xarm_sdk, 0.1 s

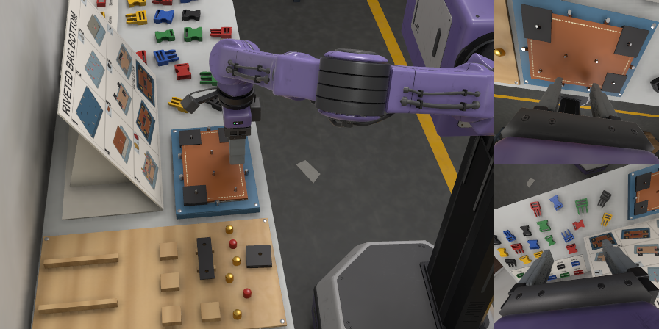R 598 -265 1104, 0 0 -100, 0 100 0, 94. L 485 68 915, 0 0 -100, 5 -100 0, 54. Base. Camera 511 1043 1848, -3 -70 -71, -100 4 1
right.set_servo_cartesian([597.6, -265.3, 1104.1, 180.0, 0.0, -180.0])
right.set_gripper_position(850)
left.set_servo_cartesian([485.0, 67.9, 915.0, 179.9, -0.2, 3.1])
left.set_gripper_position(484)
base.move(0.0, 0.0, 0.0)

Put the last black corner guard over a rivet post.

right.set_servo_cartesian([597.5, -265.9, 1103.7, 180.0, 0.0, -180.0])
left.set_servo_cartesian([475.2, 135.0, 914.4, 179.9, 0.1, 2.1])
